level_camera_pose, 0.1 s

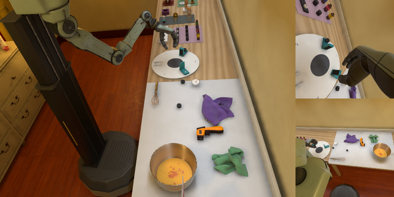R 34 916 1436, 14 86 -48, 96 0 29, 38, tips 19 28 148, 27 85 150, 5 85 150, -16 85 146. Base. Camera 1074, -10 70 71, 99 14 0
R509729609514586452596500529038t500500500i500500500m500500500r500500500 B500500500

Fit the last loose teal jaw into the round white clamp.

B500500452
